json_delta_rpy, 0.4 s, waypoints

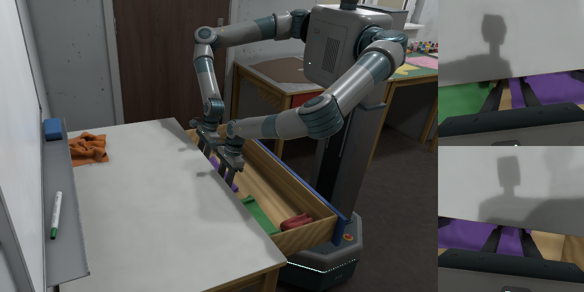R 603 -106 678, 21 0 -98, -1 -100 0, 46. L 603 97 679, 21 0 -98, 0 -100 0, 46. Base. Camera 1106 1020 1469, -40 -77 -49, -90 44 5

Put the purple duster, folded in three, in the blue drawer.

{"right": {"position": {"x": -16.7, "y": -1.5, "z": 60.9}}, "left": {"position": {"x": -16.9, "y": 1.2, "z": 60.6}}, "base": {"forward": 0.9, "left": 0.6, "turn_left": 0.0}}
